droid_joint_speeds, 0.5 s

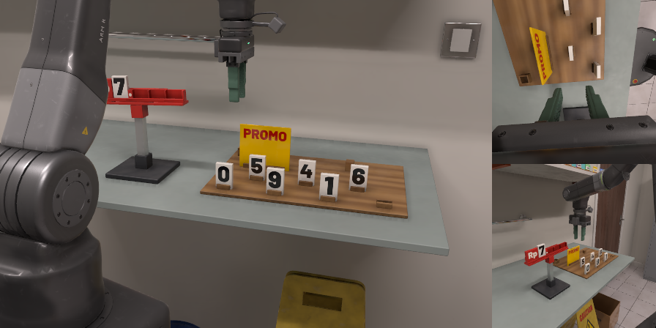R joints -10 31 73 -1 76 -96, 584 26 198, 1 -1 -100, -96 -28 0, 36. Torso joints 484. Camera -308 -535 419, 81 49 -34, 52 -85 2

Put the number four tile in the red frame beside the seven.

[0.37, 0.24, -0.12, 0.01, -0.12, -0.38, 0.67, 0.000]
